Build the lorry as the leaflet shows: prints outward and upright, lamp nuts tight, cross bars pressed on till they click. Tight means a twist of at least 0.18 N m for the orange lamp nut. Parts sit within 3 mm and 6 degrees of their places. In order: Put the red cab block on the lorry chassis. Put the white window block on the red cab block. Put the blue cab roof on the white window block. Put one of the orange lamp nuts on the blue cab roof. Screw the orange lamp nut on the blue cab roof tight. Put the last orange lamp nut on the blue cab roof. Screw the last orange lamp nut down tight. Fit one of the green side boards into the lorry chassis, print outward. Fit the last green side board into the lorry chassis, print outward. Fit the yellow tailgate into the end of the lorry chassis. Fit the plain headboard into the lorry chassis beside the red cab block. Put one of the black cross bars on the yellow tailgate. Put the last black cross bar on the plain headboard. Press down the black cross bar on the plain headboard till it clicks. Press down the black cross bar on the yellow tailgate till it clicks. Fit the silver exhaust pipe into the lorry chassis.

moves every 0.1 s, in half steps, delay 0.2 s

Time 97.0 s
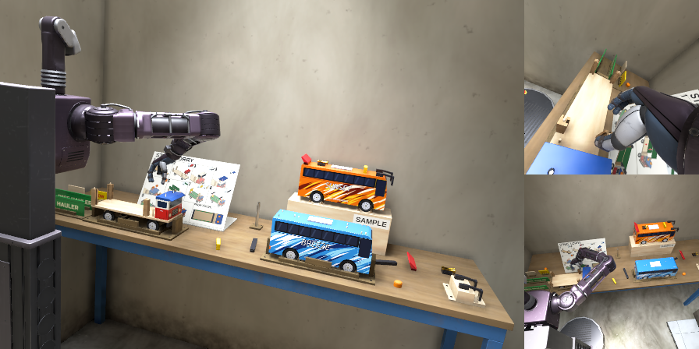C511 R403592626497599485415506553041t513516604i520570605m505569605r492534555l482533550e456526568

R489504505
Rt500494500r500500501
hold
hold
B501501501
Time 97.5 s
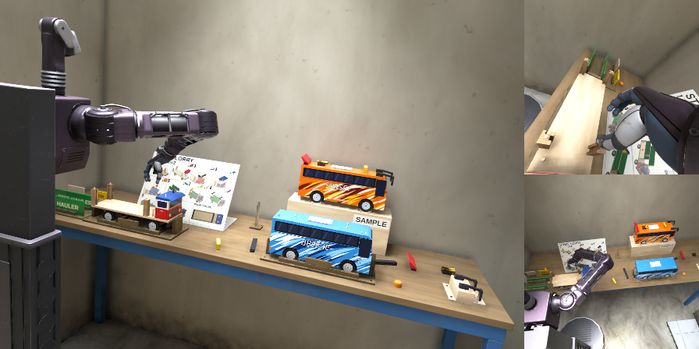C511 R400593628496599487417504556044t513511604i520567606m505567605r492534556l482533551e455526570

B506507508
B516517521
B526530535
B534539545
B537543549
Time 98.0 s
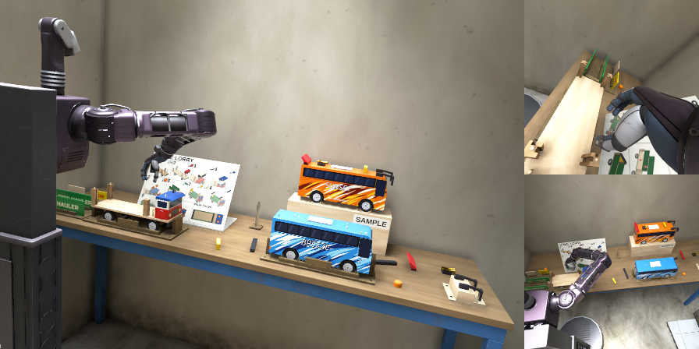C511 R387592640497599487414504550044t513511604i520567606m505567605r492534556l482533551e448526583

B536540547
B530534540
B520523527
B509510513
hold
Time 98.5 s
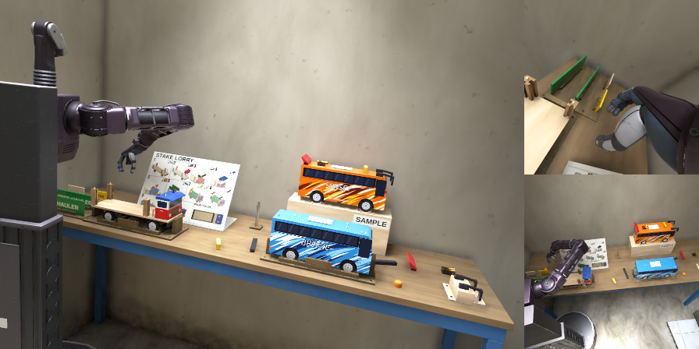C511 R358593664499599486408505538044t513511604i520567606m505567605r492534556l482533551e424526617

hold
hold
hold
hold
hold
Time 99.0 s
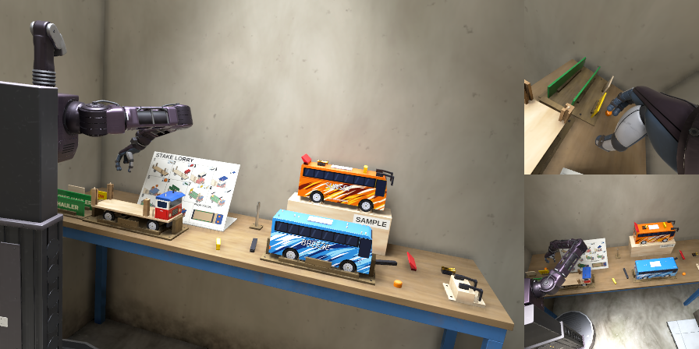C511 R358593664499599486407504538044t513511604i520567606m505567605r492534556l482533551e424526618

hold
hold
hold
hold
R488506507503500499500
R476518515506502499500
